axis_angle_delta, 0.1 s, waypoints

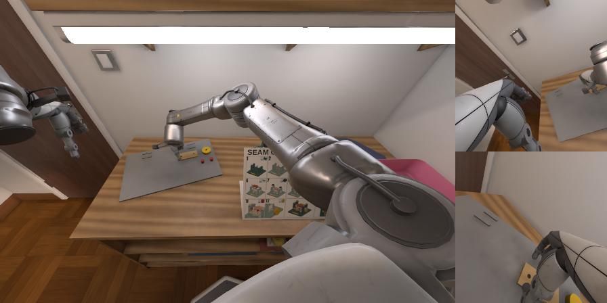R 785 -111 42, 0 0 -100, 98 -20 0, 34, tips 14 16 125, 16 86 127, 7 47 80, -11 44 71. L 634 152 361, 0 0 -100, -100 0 0, 104, tips 9 10 133, 25 -112 135, 6 -113 135, -11 -113 131. Base. Head -30 44. Camera 128 -41 653, 62 -36 -70, -50 -86 0

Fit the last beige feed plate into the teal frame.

right position: 0.0 0.1 -2.7; rotation: 0.47 0.88 -0.07 0.6; gripper: 3.3; thumb: 0.0 0.0 0.0; index: 0.0 0.0 0.0; middle: 0.0 -0.1 0.0; ring: 0.0 0.0 0.0
left position: 0.0 -0.1 0.0
base: 0.0 0.0 0.0
head: -0.5 -0.1
